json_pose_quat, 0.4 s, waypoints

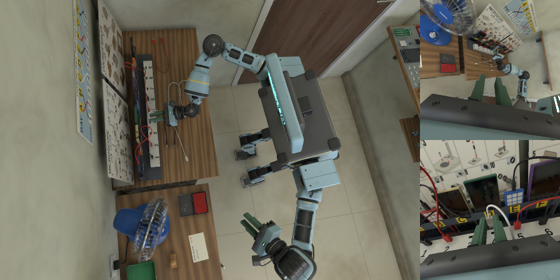R 689 -211 97, 95 -10 -29, -10 -100 1, 15. L 430 344 430, 39 -75 -53, -35 -66 67, 22. Base. Camera 669 304 1436, -17 -25 -95, -97 22 11
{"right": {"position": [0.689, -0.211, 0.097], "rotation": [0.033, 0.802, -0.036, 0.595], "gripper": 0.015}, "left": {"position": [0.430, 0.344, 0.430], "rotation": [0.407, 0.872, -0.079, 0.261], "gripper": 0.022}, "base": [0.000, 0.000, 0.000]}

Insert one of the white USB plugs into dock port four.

{"right": {"position": [0.693, -0.211, 0.080], "rotation": [0.030, 0.802, -0.038, 0.595], "gripper": 0.000}, "left": {"position": [0.430, 0.345, 0.430]}}
